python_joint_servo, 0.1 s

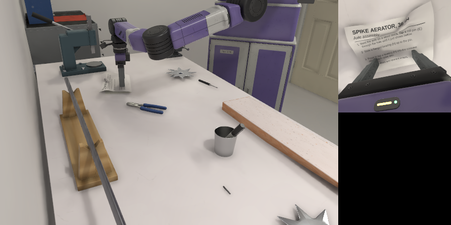R joints 42 72 87 90 -71 -93 -70, 357 -551 26, 0 0 -100, -88 -47 0, 100. Torso joints 384. Camera 1510 117 541, -83 -30 -47, -34 94 1
arm.servo_j([0.736, 1.250, 1.524, 1.571, -1.248, -1.615, -1.214])
arm.gripper.move(0.100)
torso.move(0.384)

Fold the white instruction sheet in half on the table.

arm.servo_j([0.746, 1.284, 1.510, 1.548, -1.283, -1.622, -1.005])
arm.gripper.move(0.091)
